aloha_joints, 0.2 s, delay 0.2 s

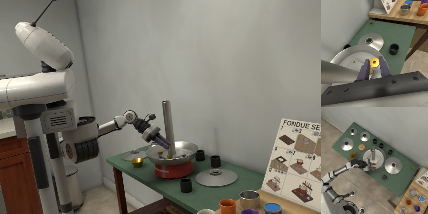R joints -116 77 80 127 76 60 25, 611 230 180, 66 -38 -65, -51 -86 -2, 26. Torso joints 564. Base. Camera 343 -1229 652, 17 97 -19, 97 -19 -11
[-2.029, 1.343, 1.392, 2.211, 1.330, 1.040, 0.433, 0.23, 0.564, 0.000, 0.000, 0.000]

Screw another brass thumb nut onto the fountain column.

[-1.983, 1.224, 1.250, 1.870, 1.193, 1.379, 0.828, 0.10, 0.565, 0.000, 0.000, 0.000]
